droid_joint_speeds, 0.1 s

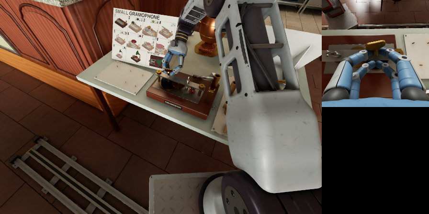R joints -3 55 70 20 90 -64, 870 113 110, -54 32 -78, 50 87 1, 10, tips 18 -12 146, 18 14 146, -18 6 146, -18 -6 145. Torso joints 339. Base. Head -3 53. Camera 310 187 554, 61 -3 -79, -4 -100 0

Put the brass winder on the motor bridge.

[0.00, 0.04, 0.00, 0.00, -0.04, -0.01, 1.00, 0.000, 0.000, 0.000, 0.000, 0.000, 0.000, 0.000, 0.000, 0.000, 0.000, 0.000, 0.000, 0.000, 0.000, 0.000, 0.00, 0.00, 0.00]
